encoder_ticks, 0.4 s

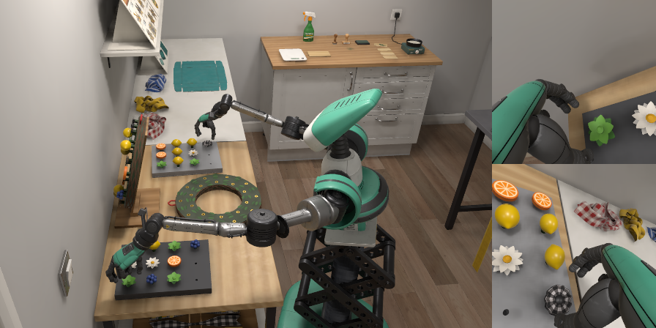R joints 82 36 -43 60 43 -76 22, 720 -352 92, 0 0 -100, 98 -21 0, 62, tips 15 8 124, 24 85 126, 6 85 125, -10 40 66, -22 39 60. L joints 113 53 -107 44 80 -58 35, 670 573 94, 0 1 -100, -79 -62 -1, 62, tips 15 -9 124, 24 -85 126, 6 -86 125, -10 -40 66, -21 -39 60. Torso joints 195. Base. Camera 34 1542 1271, 21 -81 -56, -97 -26 2
2975,2463,1559,2727,2538,1180,2298,62,15,8,124,24,85,126,6,85,125,-10,40,66,-22,39,60,3332,2648,830,2553,2957,1386,2441,62,15,-9,124,24,-85,126,6,-86,125,-10,-40,66,-21,-39,60,195,0,0,2048

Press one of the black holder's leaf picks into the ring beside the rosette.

2933,2477,1563,2742,2536,1211,2304,62,15,8,124,24,85,126,6,85,125,-10,40,66,-21,39,60,3332,2648,831,2553,2957,1387,2441,62,15,-8,124,24,-85,126,6,-85,125,-10,-40,67,-20,-39,60,195,0,0,2048
